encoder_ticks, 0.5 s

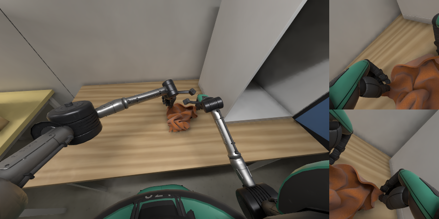R joints 7 13 -6 110 -6 -68 27, 525 -252 884, 19 -5 -98, 95 -26 19, 0, tips 15 40 124, 22 50 126, 4 42 123, -13 47 122, -28 48 110. L joints 70 3 -85 65 36 -66 64, 564 -97 882, -4 1 -100, -99 13 4, 0, tips 15 -40 125, 23 -53 126, 2 -51 126, -12 -47 122, -28 -49 109. Torso joints 320. Base. Head -6 46. Camera 103 -8 1373, 66 -7 -75, -10 -100 1
2131,2194,1976,3297,1975,1271,2350,0,15,40,124,22,50,126,4,42,123,-13,47,122,-28,48,110,2843,2078,1082,2788,2460,1299,2772,0,15,-40,125,23,-53,126,2,-51,126,-12,-47,122,-28,-49,109,320,0,0,2048,1983,2568

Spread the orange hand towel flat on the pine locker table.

2142,2194,1977,3303,1979,1254,2345,0,19,68,110,19,33,118,5,39,120,-13,47,122,-28,48,110,2849,2084,1089,2804,2467,1283,2769,0,19,-72,110,20,-36,119,5,-40,120,-12,-47,122,-28,-49,109,320,0,0,2048,1983,2568
